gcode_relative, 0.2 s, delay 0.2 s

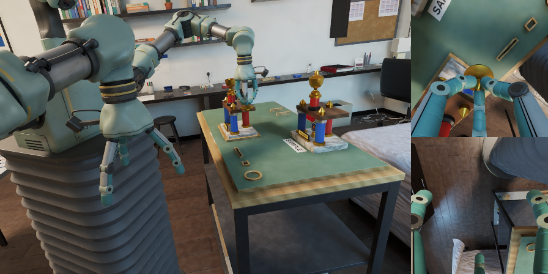R 354 -147 233, 0 0 -100, 0 100 0, 142, tips 0 -82 147, 71 41 147, -71 41 147. L 395 493 214, 1 -1 -100, 20 -98 1, 8, tips 0 10 146, 11 -7 146, -11 -7 146. Base. Camera 670 -463 463, -42 83 -37, 91 41 -10

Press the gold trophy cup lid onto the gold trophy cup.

T2 G91 G1 X-19.9 Y24.4 Z33.1 A0.0 B0.0 C0.5 S0.0
